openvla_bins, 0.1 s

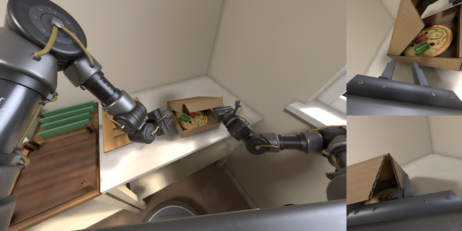R 217 -72 645, -33 -64 69, 94 -13 33, 3. L -25 2 589, 40 -29 87, 43 90 10, 43. Base. Head -5 47. Camera 524, 0 -69 -73

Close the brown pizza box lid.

128 128 128 128 128 128 10 127 123 130 113 136 123 122 128 128 128 128 128
